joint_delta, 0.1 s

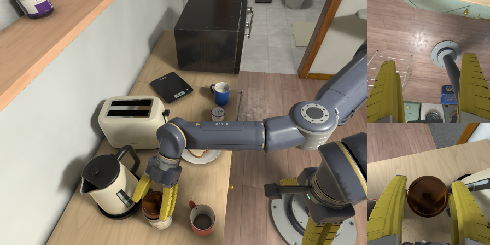R joints 84 -16 90 51 112 82 82, 913 -235 148, 60 35 -72, 49 -87 -1, 81. L joints 96 13 -85 86 136 -120 89, 604 -8 252, 0 0 -100, -44 -90 0, 110. Camera 870 12 789, -23 -59 -77, -88 47 -9

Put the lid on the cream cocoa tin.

R499505497481494490518490
